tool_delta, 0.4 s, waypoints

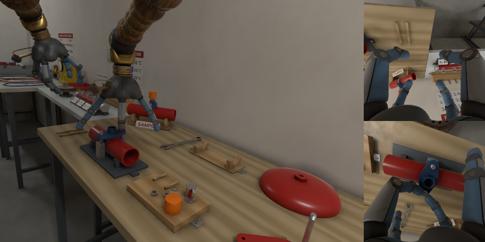R -183 256 712, 0 100 0, -25 0 97, 12, tips 0 -16 162, 132 0 169, 0 15 161, -121 0 174. L -481 152 925, 18 91 38, -98 19 0, 110, tips 0 65 179, 64 0 179, 0 -65 179, -65 0 178. Base. Camera 1238, 3 29 96, 100 -9 0

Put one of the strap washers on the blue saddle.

R502499501500500501488t500502499i500500500m500497498r500500500 L500500500500500500501t500500500i500500500m500500500r500500500 B500500500
